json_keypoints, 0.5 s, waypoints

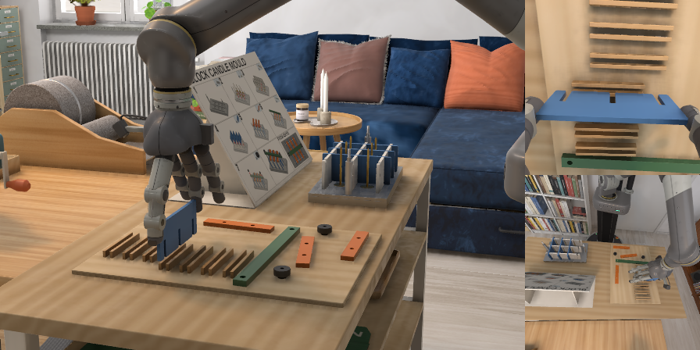R 641 345 865, 0 -1 -100, 12 -99 1, 140, tips 0 -82 177, 30 110 169, 0 81 179, -30 109 169. Camera -26 1428 1264, 41 -87 -26, -90 -43 -1
{"arm": {"points": [640.4, 346.2, 985.4, 631.2, 423.9, 864.3, 650.5, 265.4, 866.5], "thumb": [0.0, -82.4, 177.2], "index": [30.3, 110.3, 168.7], "middle": [0.0, 80.5, 179.3], "ring": [-30.3, 109.0, 168.8]}}

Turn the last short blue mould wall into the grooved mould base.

{"arm": {"points": [616.0, 258.4, 1033.4, 628.0, 328.9, 912.7, 603.3, 185.8, 914.1], "thumb": [0.0, -58.1, 182.0], "index": [30.3, 105.9, 170.9], "middle": [0.0, 37.8, 182.5], "ring": [-30.3, 97.7, 174.8]}}
